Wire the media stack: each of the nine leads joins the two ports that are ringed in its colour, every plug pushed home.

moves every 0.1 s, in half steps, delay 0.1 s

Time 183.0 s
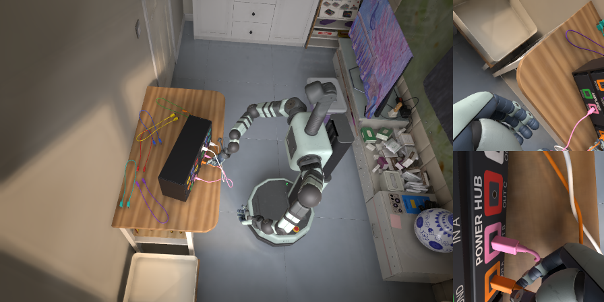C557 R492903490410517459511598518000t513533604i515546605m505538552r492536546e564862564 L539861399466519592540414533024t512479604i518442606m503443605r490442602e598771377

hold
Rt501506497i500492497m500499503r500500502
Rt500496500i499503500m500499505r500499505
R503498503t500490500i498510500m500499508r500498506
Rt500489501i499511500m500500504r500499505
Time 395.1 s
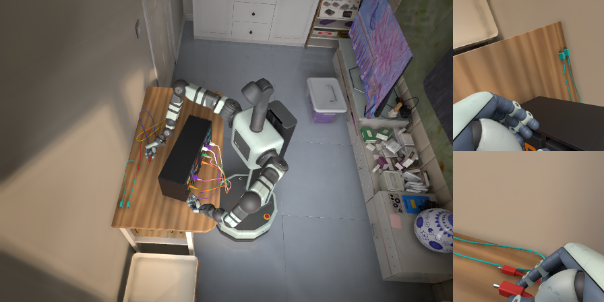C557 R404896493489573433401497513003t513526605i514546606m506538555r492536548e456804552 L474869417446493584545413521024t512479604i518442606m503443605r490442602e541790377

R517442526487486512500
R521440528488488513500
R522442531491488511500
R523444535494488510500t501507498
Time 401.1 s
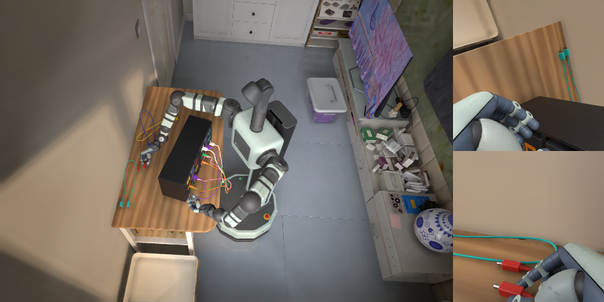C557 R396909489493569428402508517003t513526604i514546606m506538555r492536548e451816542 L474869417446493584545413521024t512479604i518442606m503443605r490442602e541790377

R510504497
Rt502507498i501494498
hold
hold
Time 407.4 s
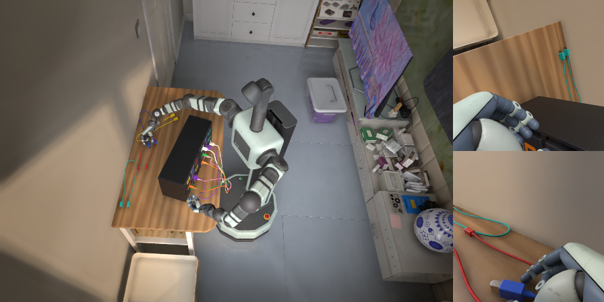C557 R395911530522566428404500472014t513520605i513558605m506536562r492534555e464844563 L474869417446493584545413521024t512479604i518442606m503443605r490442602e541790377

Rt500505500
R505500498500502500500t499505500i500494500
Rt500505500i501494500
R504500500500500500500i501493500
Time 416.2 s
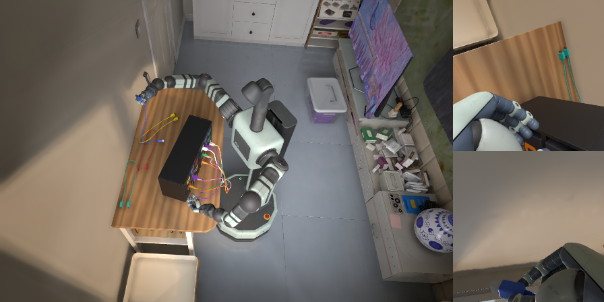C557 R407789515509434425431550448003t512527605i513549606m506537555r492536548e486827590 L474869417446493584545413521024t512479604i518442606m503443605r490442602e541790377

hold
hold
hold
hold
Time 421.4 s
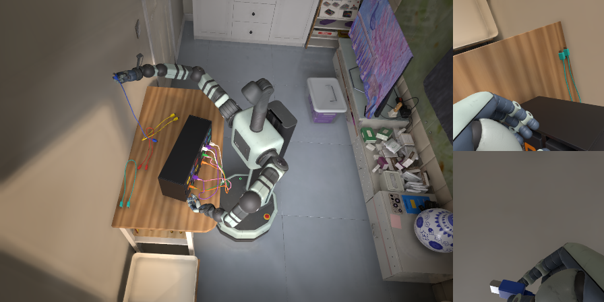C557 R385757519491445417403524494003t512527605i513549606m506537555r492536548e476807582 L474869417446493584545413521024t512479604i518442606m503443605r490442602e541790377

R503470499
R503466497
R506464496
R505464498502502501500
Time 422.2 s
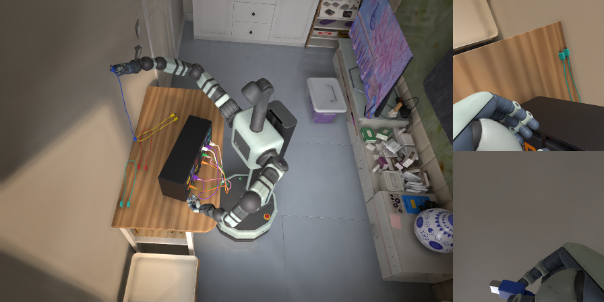C557 R385744518490445417403524496003t512527605i513549606m506537555r492536548e475800579 L474869417446493584545413521024t512479604i518442606m503443605r490442602e541790377

R506480496500502500500
R505486498
hold
hold
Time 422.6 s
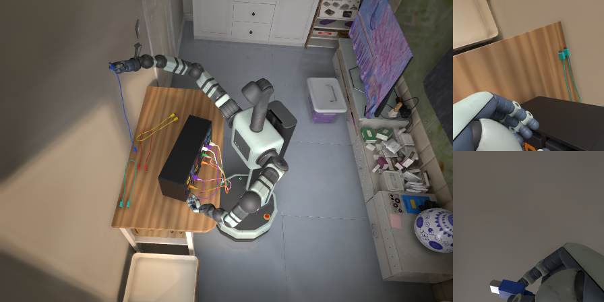C557 R385741518489445417403525496003t512527605i513549606m506537555r492536548e474797578 L474869417446493584545413521024t512479604i518442606m503443605r490442602e541790377

hold
hold
hold
hold
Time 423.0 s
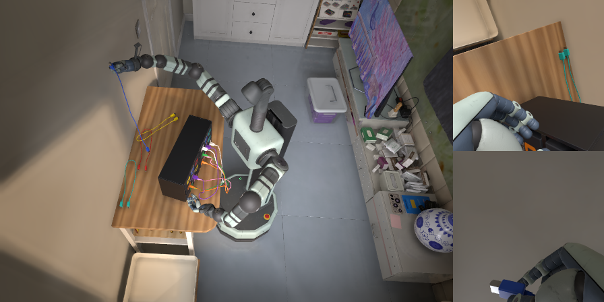C557 R385741518489445417403525496003t512527605i513549606m506537555r492536548e474797578 L474869417446493584545413521024t512479604i518442606m503443605r490442602e541790377

hold
hold
hold
hold
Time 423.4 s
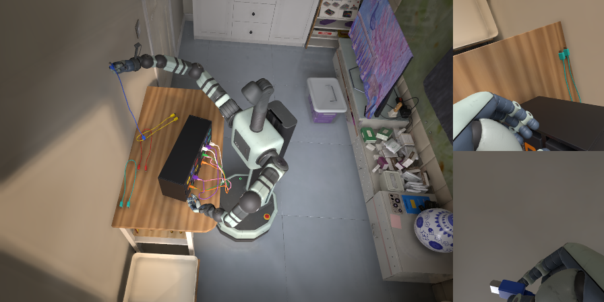C557 R385741518489445417403525496003t512527605i513549606m506537555r492536548e474797578 L474869417446493584545413521024t512479604i518442606m503443605r490442602e541790377

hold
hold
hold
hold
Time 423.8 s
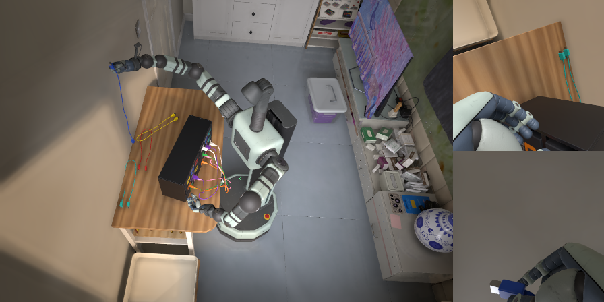C557 R385741518489445417403525496003t512527605i513549606m506537555r492536548e474797578 L474869417446493584545413521024t512479604i518442606m503443605r490442602e541790377

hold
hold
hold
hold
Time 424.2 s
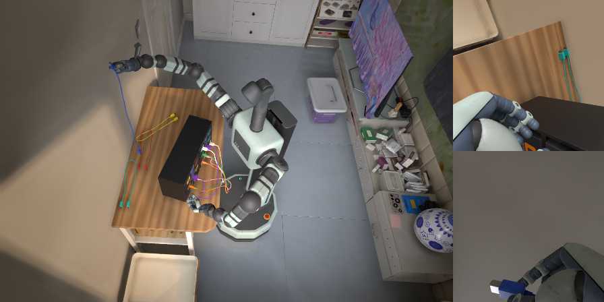C557 R385741518489445417403525496003t512527605i513549606m506537555r492536548e474797578 L474869417446493584545413521024t512479604i518442606m503443605r490442602e541790377

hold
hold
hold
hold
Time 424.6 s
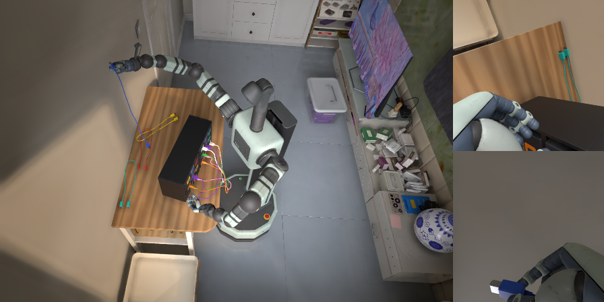C557 R385741518489445417403525496003t512527605i513549606m506537555r492536548e474797578 L474869417446493584545413521024t512479604i518442606m503443605r490442602e541790377

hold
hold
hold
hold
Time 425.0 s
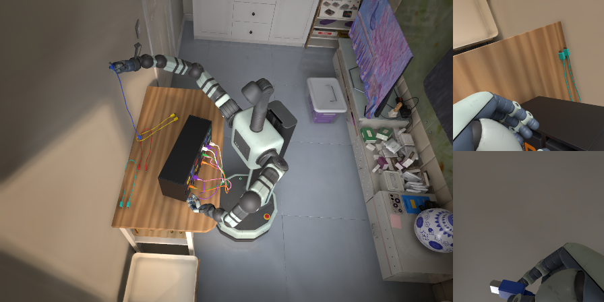C557 R385741518489445417403525496003t512527605i513549606m506537555r492536548e474797578 L474869417446493584545413521024t512479604i518442606m503443605r490442602e541790377

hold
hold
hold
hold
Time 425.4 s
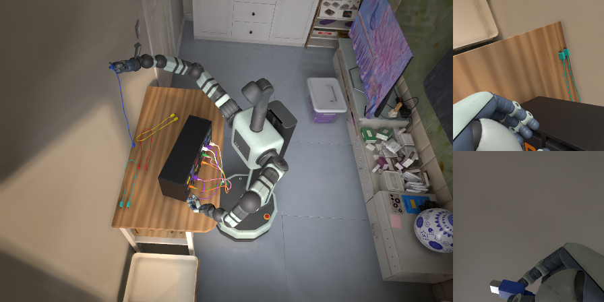C557 R385741518489445417403525496003t512527605i513549606m506537555r492536548e474797578 L474869417446493584545413521024t512479604i518442606m503443605r490442602e541790377

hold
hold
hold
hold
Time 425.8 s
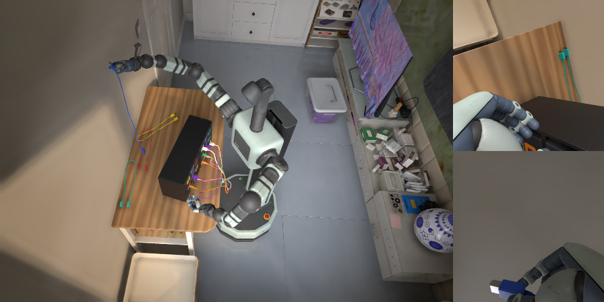C557 R385741518489445417403525496003t512527605i513549606m506537555r492536548e474797578 L474869417446493584545413521024t512479604i518442606m503443605r490442602e541790377

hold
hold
R510496487
R514496471499500497500
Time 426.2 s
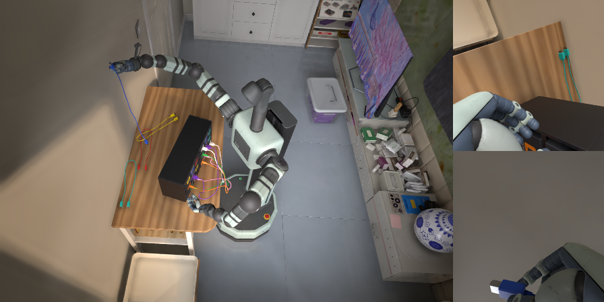C557 R385741517489445417403525497003t512527605i513549606m506537555r492536548e474797578 L474869417446493584545413521024t512479604i518442606m503443605r490442602e541790377

R521494448498500495500
R528494430499500491500e492492488
R531496411498498488500e489482480
R531500396498498484500e488470471
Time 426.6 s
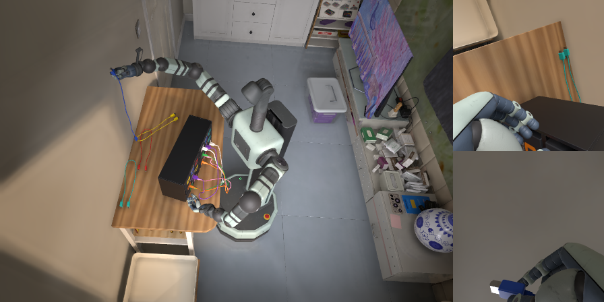C557 R390740505486445418405529496003t512527605i513549606m506537555r492536548e474796576 L474869417446493584545413521024t512479604i518442606m503443605r490442602e541790377

R529500391497498481500
R527502390497498480500
R523502391498498478500
R519502389499498476500
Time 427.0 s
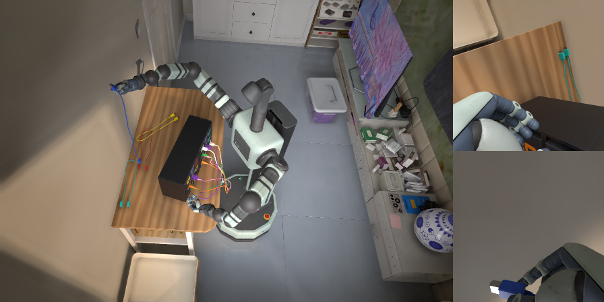C557 R394741481480445419410543493003t512527605i513549606m506537555r492536548e471788569 L474869417446493584545413521024t512479604i518442606m503443605r490442602e541790377

R514502391497498475500
R509504392496500473500
R503504391497500471500
R497504389497502471500
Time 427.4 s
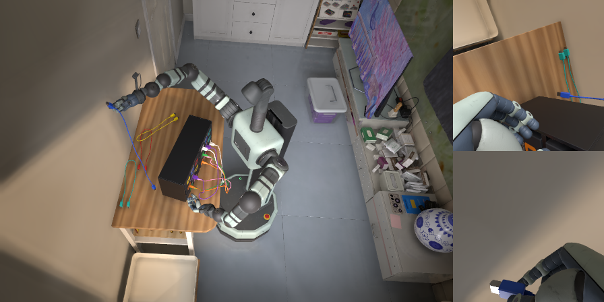C557 R396742457470449420420560491003t512527605i513549606m506537555r492536548e468777553 L474869417446493584545413521024t512479604i518442606m503443605r490442602e541790377

R490504390497504471500
R484504394496504473500
R484504407495506474500
R484504422496506479500
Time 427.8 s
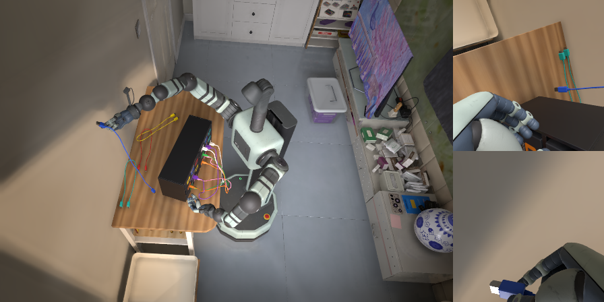C557 R392744433458454422435576491003t512527605i513549606m506537555r492536548e468770527 L474869417446493584545413521024t512479604i518442606m503443605r490442602e541790377

R489502446497504486500
R494500467497502490500
R497498490
R501498503
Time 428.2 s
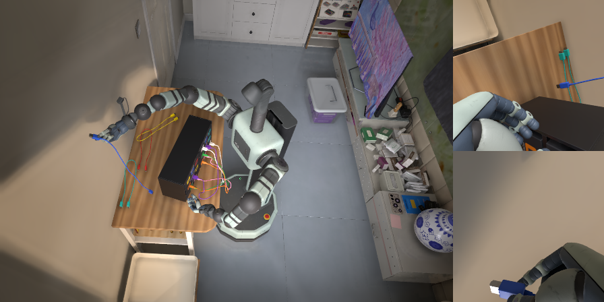C557 R389744422451458424443582491003t512527605i513549606m506537555r492536548e471770507 L474869417446493584545413521024t512479604i518442606m503443605r490442602e541790377

hold
hold
hold
hold
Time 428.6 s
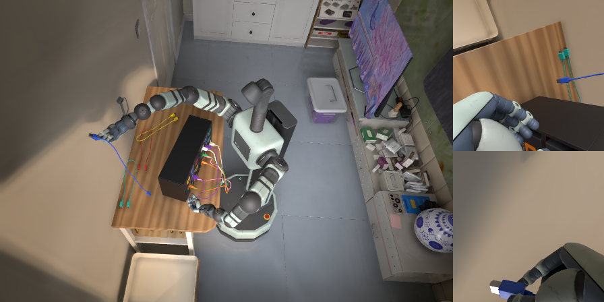C557 R389744422451458424443582491003t512527605i513549606m506537555r492536548e471770506 L474869417446493584545413521024t512479604i518442606m503443605r490442602e541790377

R502500505
R501500507
hold
hold
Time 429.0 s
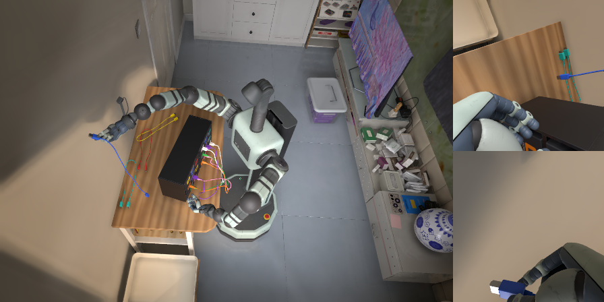C557 R389744423451458424443582491003t512527605i513549606m506537555r492536548e471770506 L474869417446493584545413521024t512479604i518442606m503443605r490442602e541790377

R503500503
hold
hold
hold
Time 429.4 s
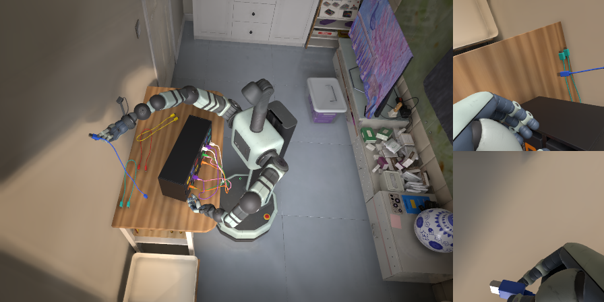C557 R389744423451457424443582491003t512527605i513549606m506537555r492536548e471770506 L474869417446493584545413521024t512479604i518442606m503443605r490442602e541790377

B498504498
B495511496
B492520492
B489528489
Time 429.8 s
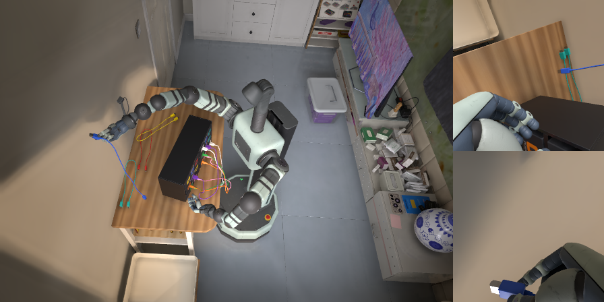C557 R391745423450457424443582491003t512527605i513549606m506537555r492536548e475770505 L477869416447493585545413521024t512479604i518442606m503443605r490442602e544790375

B485537486
B482544484
B480550481
B478554479
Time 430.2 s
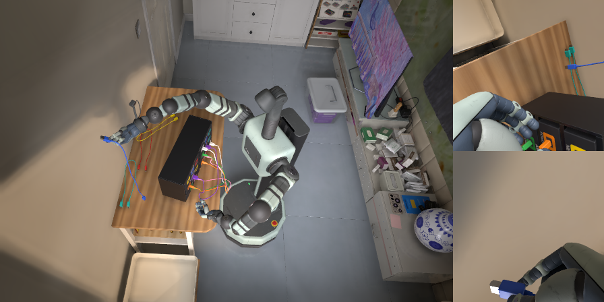C557 R403744419447457426443582494003t512527605i513549606m506537555r492536548e487770499 L488869409451493587546413519024t512479604i518442606m503443605r490442602e551790367

B477559477
B476562476
B475563476
B475563476
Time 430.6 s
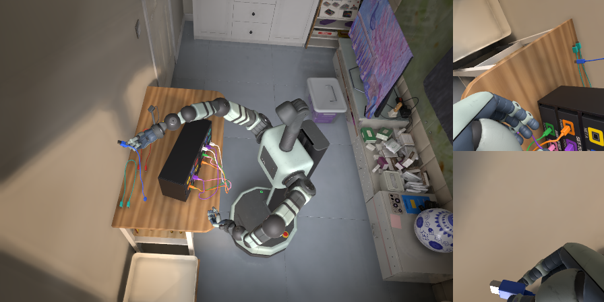C557 R423744413442457431442582498003t512527605i513549606m506537555r492536548e515770484 L506869396458493590547413515024t512479604i518442606m503443605r490442602e567790347

B475563476
B476561477
B476559477
B478555478
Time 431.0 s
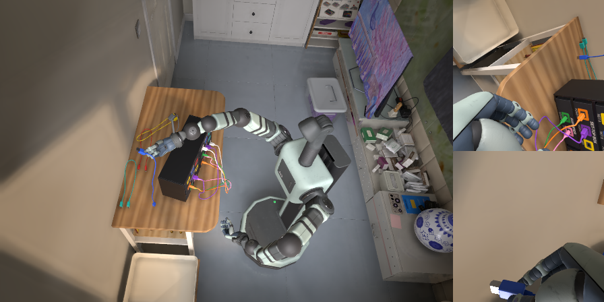C557 R440744405437458435443582503003t512527605i513549606m506537555r492536548e537770470 L523869382464493593548413512024t512479604i518442606m503443605r490442602e580790329

B480549481
B482544484
B485536486
B489529489
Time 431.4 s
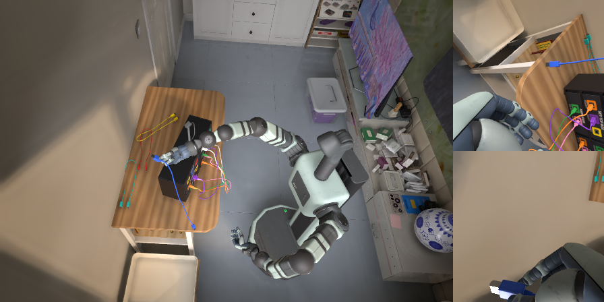C557 R452744399434458438443582505003t512527605i513549606m506537555r492536548e550770461 L533869372469493595549413509024t512479604i518442606m503443605r490442602e586790319

B492520492
B495512495
hold
hold
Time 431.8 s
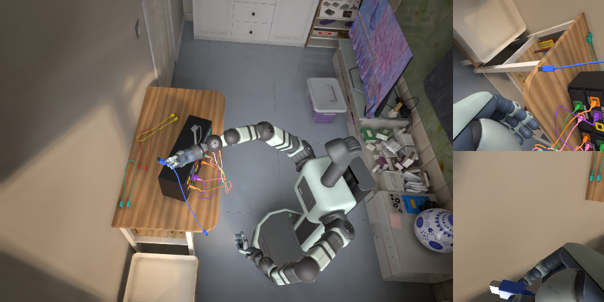C557 R456744396432458440443582507003t512527605i513549606m506537555r492536548e558770455 L537869368471493595549413508024t512479604i518442606m503443605r490442602e590790312

hold
hold
hold
hold
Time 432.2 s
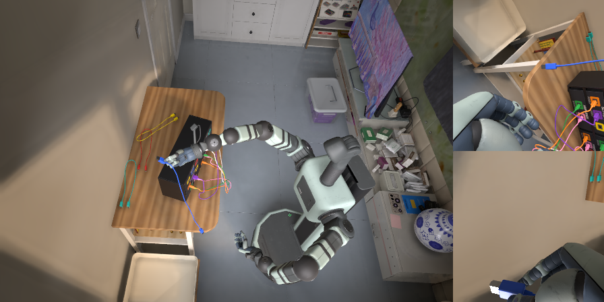C557 R456745397432458440443582506003t512527605i513549606m506537555r492536548e558770455 L537869369471493595549413508024t512479604i518442606m503443605r490442602e590790312

hold
hold
R503500503
hold
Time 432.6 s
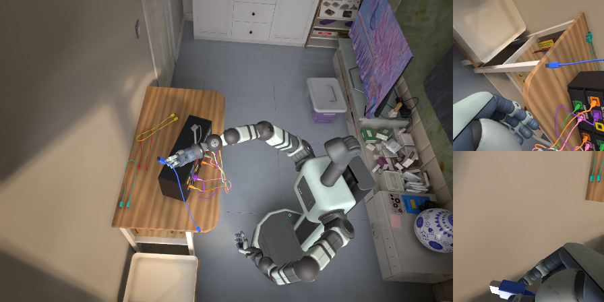C557 R456744397432457440443582507003t512527605i513549606m506537555r492536548e558770455 L537869368471493595549413508024t512479604i518442606m503443605r490442602e590790312

hold
hold
hold
hold
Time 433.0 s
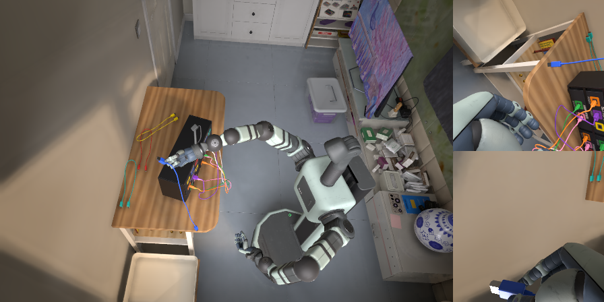C557 R456744397432458440443582507003t512527605i513549606m506537555r492536548e558770455 L537869368471493595549413508024t512479604i518442606m503443605r490442602e590790312

hold
hold
hold
hold
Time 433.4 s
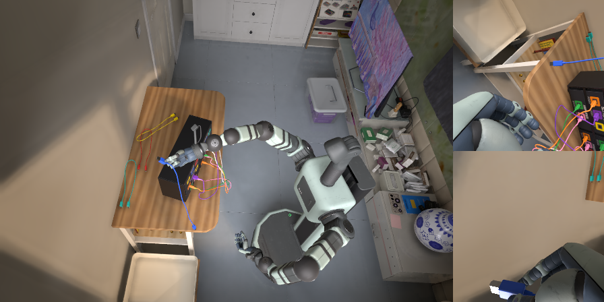C557 R456744397432457440443582507003t512527605i513549606m506537555r492536548e558770455 L537869368471493595549413508024t512479604i518442606m503443605r490442602e590790312

hold
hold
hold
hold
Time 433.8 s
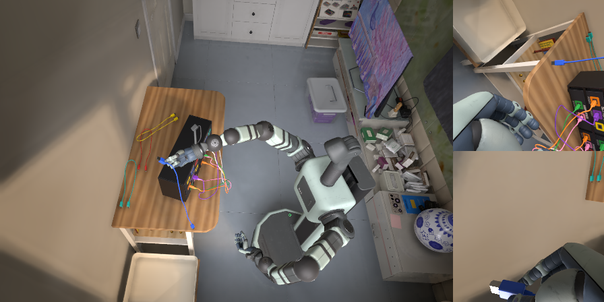C557 R456744397432458440443582507003t512527605i513549606m506537555r492536548e558770455 L537869368471493595549413508024t512479604i518442606m503443605r490442602e590790312

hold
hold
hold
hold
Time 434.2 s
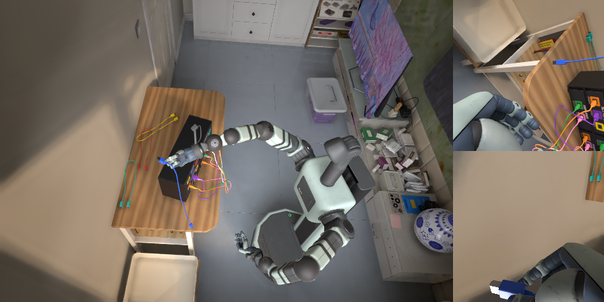C557 R456744397432458440443582507003t512527605i513549606m506537555r492536548e558770455 L537869368471493595549413508024t512479604i518442606m503443605r490442602e590790312

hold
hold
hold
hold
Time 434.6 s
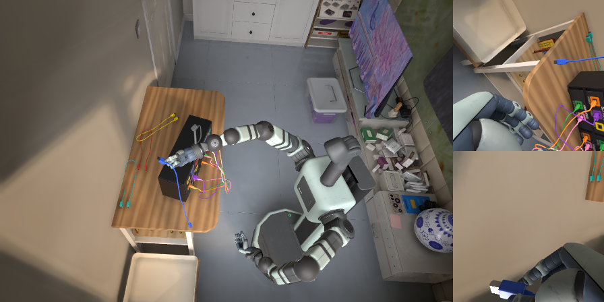C557 R456744397432458440443582507003t512527605i513549606m506537555r492536548e558770455 L537869368471493595549413508024t512479604i518442606m503443605r490442602e590790312

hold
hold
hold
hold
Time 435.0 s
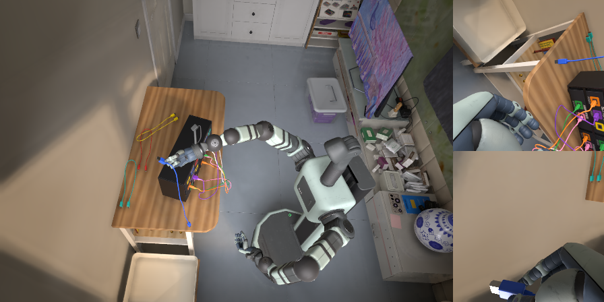C557 R456744397432458440443582507003t512527605i513549606m506537555r492536548e558770455 L537869368471493595549413508024t512479604i518442606m503443605r490442602e590790312

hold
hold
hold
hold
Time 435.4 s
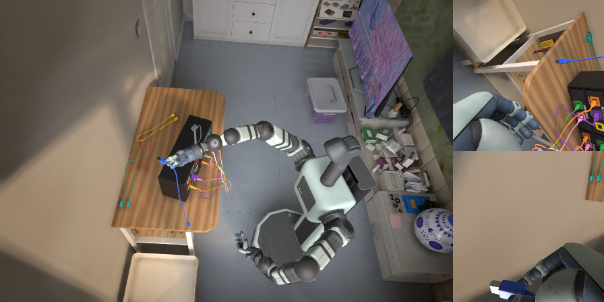C557 R456744397432458440443582507003t512527605i513549606m506537555r492536548e558770455 L537869368471493595549413508024t512479604i518442606m503443605r490442602e590790312

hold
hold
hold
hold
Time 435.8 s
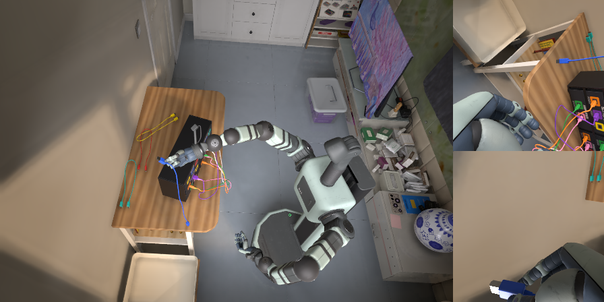C557 R456744397432458440443582507003t512527605i513549606m506537555r492536548e558770455 L537869368471493595549413508024t512479604i518442606m503443605r490442602e590790312

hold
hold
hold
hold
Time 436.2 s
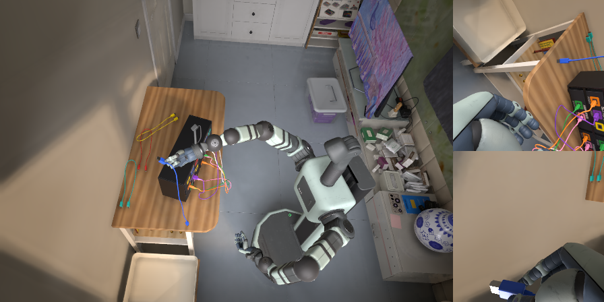C557 R456744397432458440443582507003t512527605i513549606m506537555r492536548e558770455 L537869368471493595549413508024t512479604i518442606m503443605r490442602e590790312

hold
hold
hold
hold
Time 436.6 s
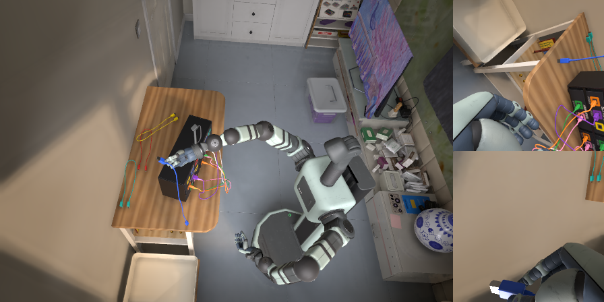C557 R456744397432458440443582507003t512527605i513549606m506537555r492536548e558770455 L537869368471493595549413508024t512479604i518442606m503443605r490442602e590790312

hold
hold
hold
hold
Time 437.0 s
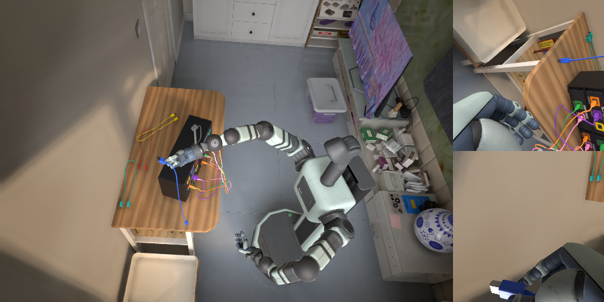C557 R456744397432458440443582507003t512527605i513549606m506537555r492536548e558770455 L537869368471493595549413508024t512479604i518442606m503443605r490442602e590790312

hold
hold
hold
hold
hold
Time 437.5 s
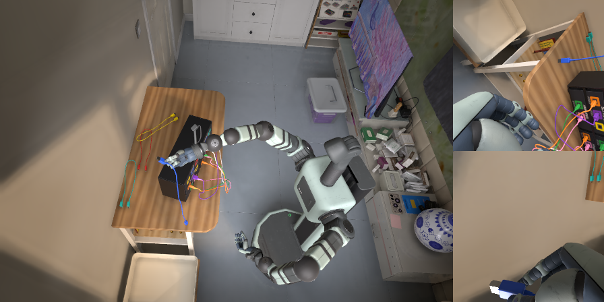C557 R456744397432458440443582507003t512527605i513549606m506537555r492536548e558770455 L537869368471493595549413508024t512479604i518442606m503443605r490442602e590790312

R502502505500498500500
R501508507501496498500
R499516513503494497500
R500522517503492497500
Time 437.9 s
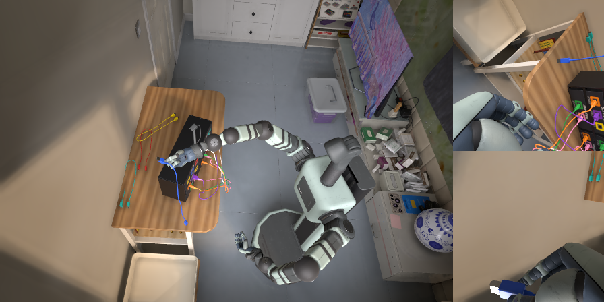C557 R456746397433459438443582506003t512527605i513549606m506537555r492536548e557770456 L537869368471493595549413508024t512479604i518442606m503443605r490442602e590790312

R500528522506488496500
R505532526507486494500
R511532526506486496500
R517532526504484495500
